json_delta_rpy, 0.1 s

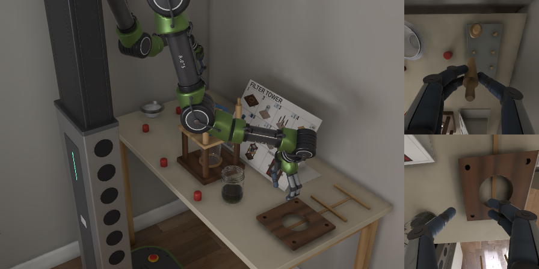R 402 -391 113, 0 0 -100, 0 -100 0, 58, tips 0 -38 145, 12 37 146, -12 37 146. L 588 443 170, 0 0 -100, 99 -11 0, 14, tips 0 17 145, 12 -15 146, -12 -15 146. Base. Camera -596 -1386 1170, 48 71 -52, 83 -56 0

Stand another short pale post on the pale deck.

{"left": {"position": {"x": -12.0, "y": -16.0, "z": 11.1}, "rotation": {"roll": 0.0, "pitch": -0.1, "yaw": -4.0}, "grip": 0.00}}
